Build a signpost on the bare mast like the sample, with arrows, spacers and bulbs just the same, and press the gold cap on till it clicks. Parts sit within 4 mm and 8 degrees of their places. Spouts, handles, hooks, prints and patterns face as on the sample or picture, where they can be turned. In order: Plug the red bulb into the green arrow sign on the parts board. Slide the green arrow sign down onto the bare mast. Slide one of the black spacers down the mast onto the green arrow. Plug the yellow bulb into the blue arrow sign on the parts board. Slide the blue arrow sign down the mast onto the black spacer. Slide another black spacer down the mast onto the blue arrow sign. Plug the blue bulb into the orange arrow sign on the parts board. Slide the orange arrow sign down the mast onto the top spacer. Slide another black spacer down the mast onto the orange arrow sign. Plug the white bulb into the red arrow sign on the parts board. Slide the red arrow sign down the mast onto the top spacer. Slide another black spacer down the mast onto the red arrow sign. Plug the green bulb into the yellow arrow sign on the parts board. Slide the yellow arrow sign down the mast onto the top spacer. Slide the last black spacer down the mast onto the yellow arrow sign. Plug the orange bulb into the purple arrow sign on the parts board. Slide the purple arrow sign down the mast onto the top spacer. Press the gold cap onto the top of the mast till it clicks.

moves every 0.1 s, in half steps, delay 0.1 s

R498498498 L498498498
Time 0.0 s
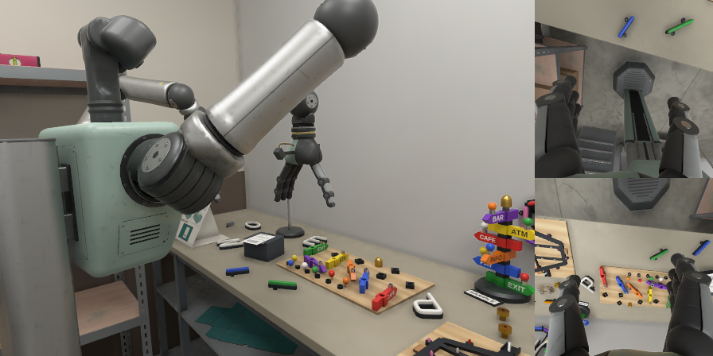C508 R520546466500600499429500570126t500425645i523574647m500574647r477574647e529464393 L446551517500600500571500429126t500576645i523426647m500426647r477426647e375462542

R498496498 L498496498
R498486498e500488504 L498486498e502488500
R498474498e502474504 L498474498e504474502
R498462498e502462504 L498462498e504464502
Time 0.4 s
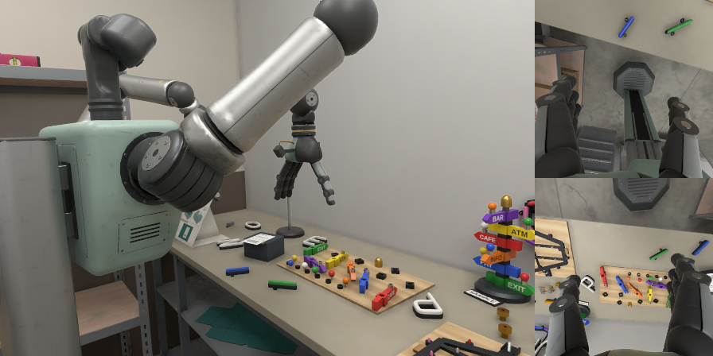C508 R520544466500600499429500570126t500425645i523574647m500574647r477574647e528463393 L446549517500600500571500429126t500576645i523426647m500426647r477426647e375461541

R498454498e500458502 L498454498e502458500
R498444498e496452502 L498444498e500454496
R498450498e498456504 L498450498e502456498
R498454498e498456504 L498454498e502458500
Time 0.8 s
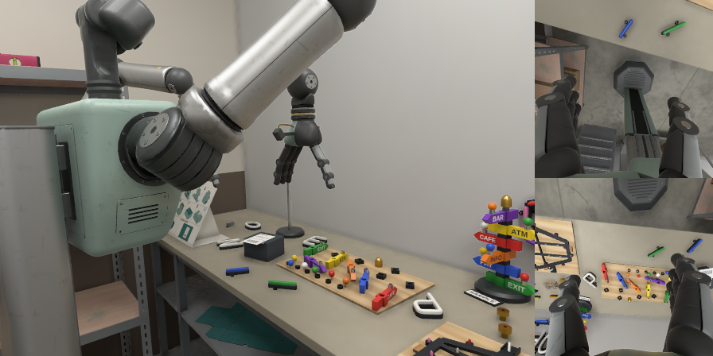C508 R520534466500600499429500570126t500425645i523574647m500574647r477574647e528454393 L446538517500600500571500429126t500576645i523426647m500426647r477426647e375452541

R498460498e500460504 L498460498e504460502
R498458500e502460504 L500460498e504460502
R498460498e502460504 L498460498e504460502
R498454498e500456502 L498454498e502458500
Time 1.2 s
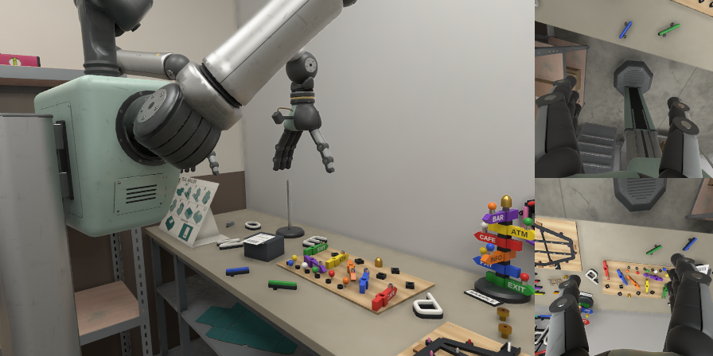C508 R520526466500600499429500570126t500425645i523574647m500574647r477574647e528444393 L446530517500600500571500429126t500576645i523426647m500426647r477426647e375443541

R498454498e500458504 L498456498e502458500
R498458498e500460504 L498458498e504460500
R498462498e500462504 L498460498e504462502
R498462498e500462504 L498462498e504462502
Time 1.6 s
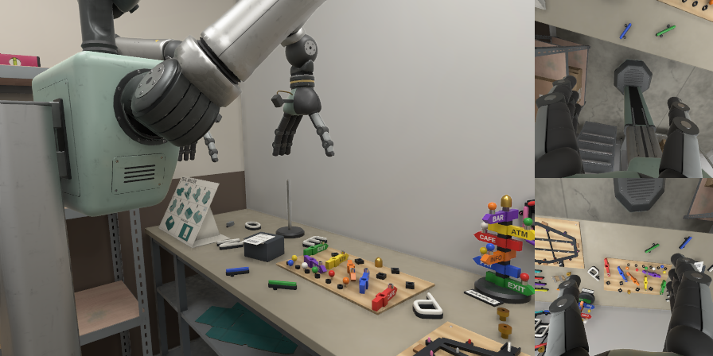C508 R520517466500600499429500570126t500425645i523574647m500574647r477574647e528435393 L446521517500600500571500429126t500576645i523426647m500426647r477426647e375433541

R498460498e500460504 L498460500e502460502
R498458498e500460504 L498460498e502460500
R498462498e502462504 L498462498e504462502
R498472498e506468506 L498472498e508466506
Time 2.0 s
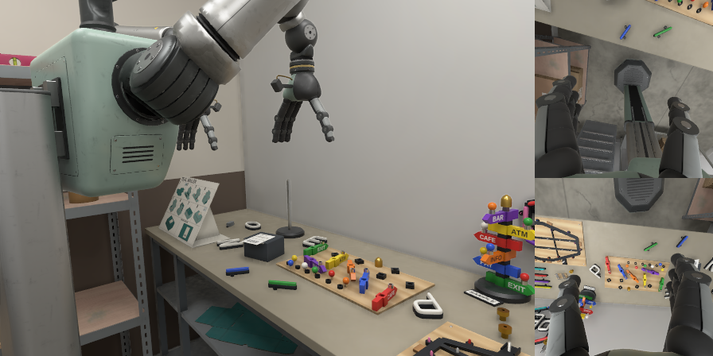C508 R520508466500600499429500570126t500425645i523574647m500574647r477574647e528426393 L446512517500600500571500429126t500576645i523426647m500426647r477426647e375425541

R498486498e506482506 L498486498e506480504
hold
hold
hold
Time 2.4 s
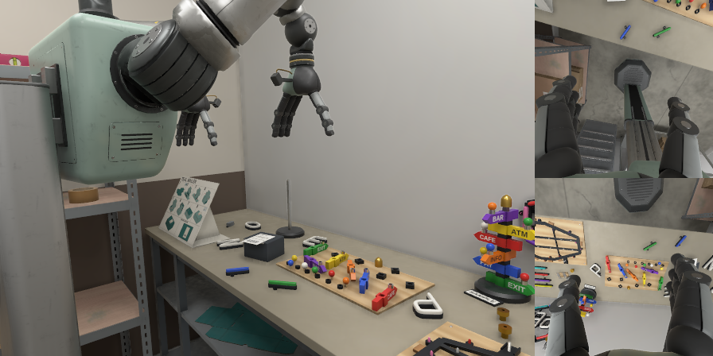C508 R520505466500600499429500570126t500425645i523574647m500574647r477574647e529422393 L446509517500600500571500429126t500576645i523426647m500426647r477426647e376420542

hold
hold
Li500498499r500498499
Li500490495r500490495
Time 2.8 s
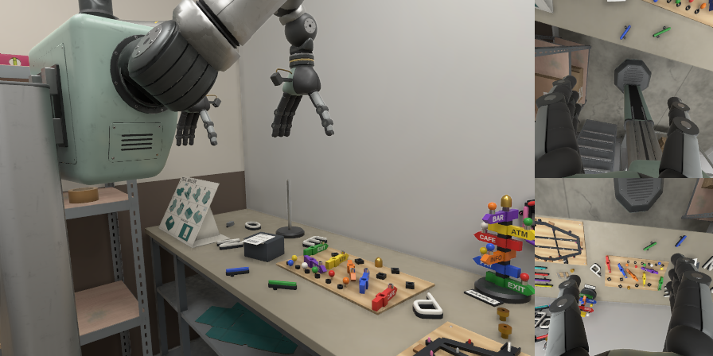C508 R520504466500600499429500570126t500425645i523574647m500574647r477574647e529422393 L446509517500600500571500429126t500576645i523426647m500426647r477426647e375420542

Li500486493r500486493
Li500480489r500480489
Li500485491r500485491
Li500487491r500487491
